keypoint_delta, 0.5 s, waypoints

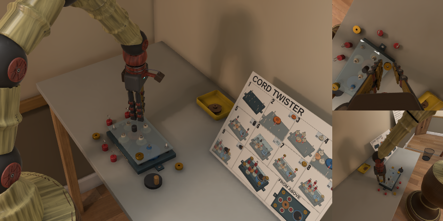R -101 965 1164, 1 100 1, 30 -1 95, 32. Base. Camera 1034, -1 64 77, 100 1 0

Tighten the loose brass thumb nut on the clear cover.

R500500500549500510450501490 B500500500
